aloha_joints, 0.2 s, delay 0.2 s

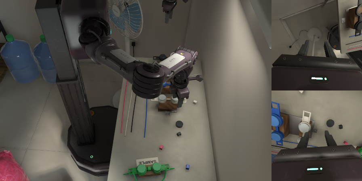R joints 105 60 -120 112 -71 0 133, 425 -279 117, 0 0 -100, 13 -99 0, 50. L joints 119 49 -128 98 -72 17 102, 501 291 195, 0 0 -100, -55 -83 0, 47. Torso joints 762. Base. Camera 133 -992 1057, 8 65 -76, 99 -13 -1
[2.080, 0.850, -2.231, 1.707, -1.261, 0.290, 1.776, 0.43, 1.827, 1.044, -2.098, 1.963, -1.235, 0.001, 2.329, 0.46, 0.762, 0.000, 0.000, 0.000]

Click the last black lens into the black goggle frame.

[2.079, 0.849, -2.231, 1.705, -1.261, 0.290, 1.775, 0.43, 1.695, 1.115, -2.144, 1.791, -1.103, -0.048, 2.156, 0.46, 0.762, 0.000, 0.000, 0.000]
